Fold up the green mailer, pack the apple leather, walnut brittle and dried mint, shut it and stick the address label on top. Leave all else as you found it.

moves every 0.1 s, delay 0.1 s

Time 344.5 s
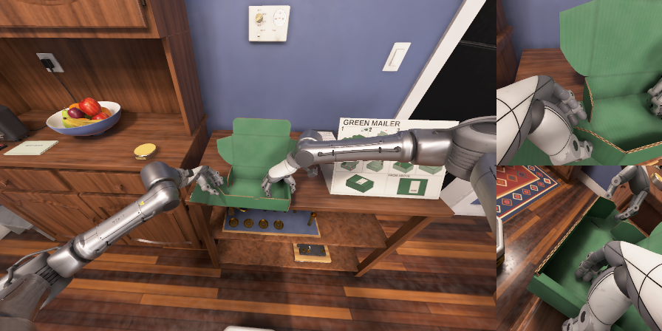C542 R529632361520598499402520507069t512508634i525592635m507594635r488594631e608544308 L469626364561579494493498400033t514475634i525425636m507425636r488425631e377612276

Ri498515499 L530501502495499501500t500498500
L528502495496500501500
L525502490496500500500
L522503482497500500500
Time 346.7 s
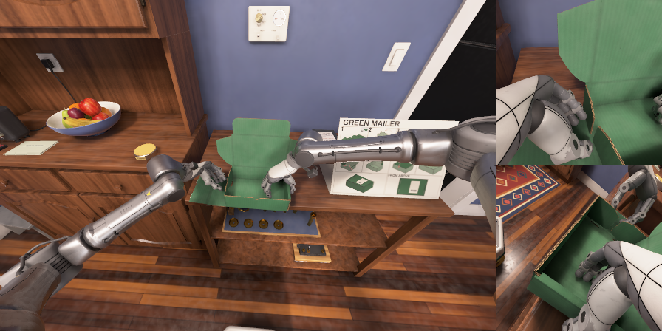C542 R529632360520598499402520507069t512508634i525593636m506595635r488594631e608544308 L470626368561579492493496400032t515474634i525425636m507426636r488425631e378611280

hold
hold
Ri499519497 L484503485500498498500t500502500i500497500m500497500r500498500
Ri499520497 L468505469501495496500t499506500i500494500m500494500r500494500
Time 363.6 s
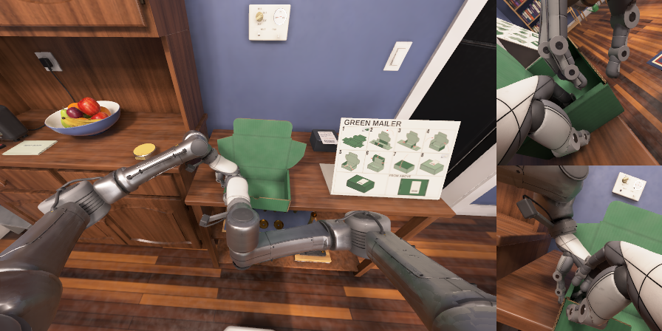C542 R479617349473581551512450586029t515528634i525574635m506574635r489574632e576607300 L478633367500600500401500513006t517459633i525438635m506438634r489437631e391587308

R501511495 Lt496493498
R501513495i500498500 L500502499t496492497m500502499
R501515496 Lt496492498
R501517497498500499500i498492499 Lt496492498
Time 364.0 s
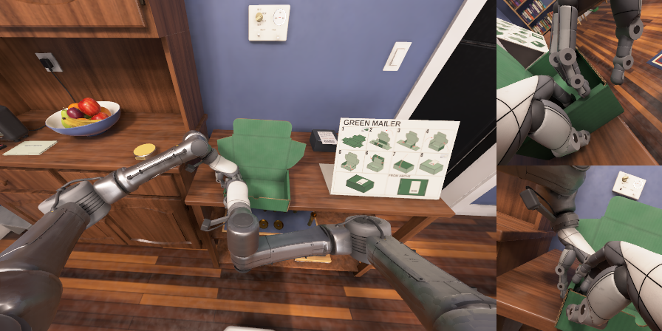C542 R479621349472580552512449585032t515528634i526579636m506574635r489574632e576609298 L478633367500600500401500513006t517460633i525438635m507438634r489437631e391588308

R501519498i497489499e505500499 Lt496493498
R501520498i497486498 Lt496492498
Lt496492497m500503499
Ri495478497 Lt496492497
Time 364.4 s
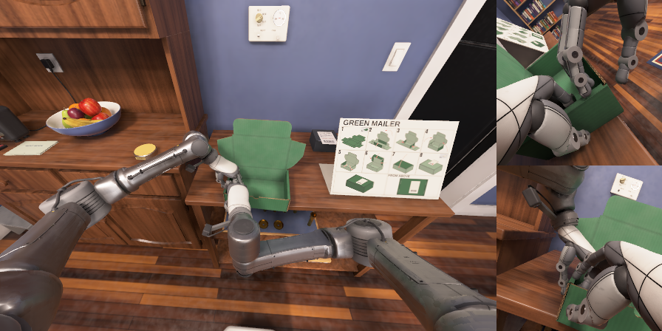C542 R479623348471579554512447584036t515528634i528587637m506574635r489574632e577610298 L478633368500600500401500513006t517460634i525438635m507438634r489437631e391588309

R500516503i495474497 Lt496492497i500505499
Ri494472496 Lt496492498
Ri494470495 Lt496492498
Lt496492498
R500513502i494468493 Lt496485495i498508497m499505498
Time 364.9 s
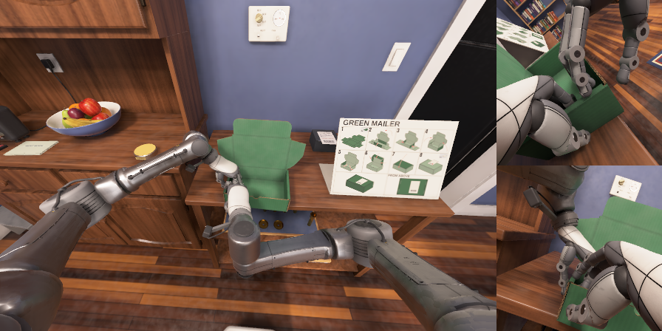C542 R479623348471578555512446583036t515528634i527587637m506574635r489574632e577611298 L478633368500600500401500513006t517460634i526438635m507438634r489437631e391588309

R501504501i495466492 Lt499473488i497515494m499509496r500502499
R501491499i495464491e500490509 Lt500465482i496520491m499512495r500504499
R501473494i496464489e498484513 L500501499t500465482m500512494
R505461492496500499500e502481514 Lt500466482i497520490
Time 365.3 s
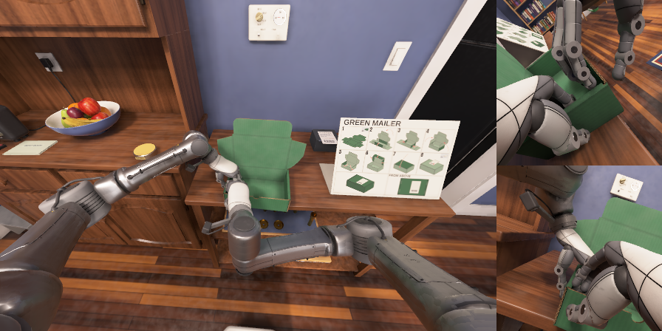C542 R480619347472580553512448585023t515528634i523562633m506574635r489574632e577609298 L478633367500600500401500513003t517458633i524439635m506438634r489438630e391587308

R521462496497500502500i501504502e520482507 Lt500466482i498521490m499512494
R537473501496500505500t500498500i503523508m500501500r500502500e542486496 L499501500t499466482
R549485504494500509500t499495500i503528508m500505500r500505500e558491484 L494501506500497501500t500465482i492516493
R553492506492500512500t499492500i502524504m500508500r500508500e565492474 L488501512500496501500t500464481
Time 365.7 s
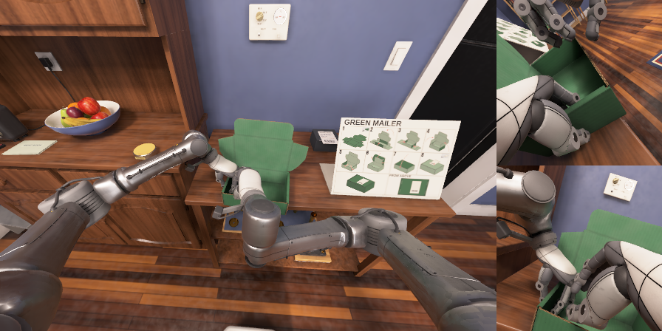C542 R490606346468581548514454588026t515527634i524564633m506574635r489575632e583604300 L478633367500600500401500513003t517459634i531441634m506439634r489437631e391587308

R554496507492500513500t498490500i501517501m500511500r500510500e567491468 L484501515500495500500t500465482
R553496509492500513500t498489500i500513500m500511500r500511500e564487465 L486500513500495500500t499477490i498513495m500508496r500502499
R552497511492500514500t498488500i500511500m500511500r500511500e559483464 L493497506t499495498i502505498m500502499r500499500
R551497515492500514500t498489499i500511500m500511500r500511500 L499496500501499502500t500502500i503501499m500499500r500497501
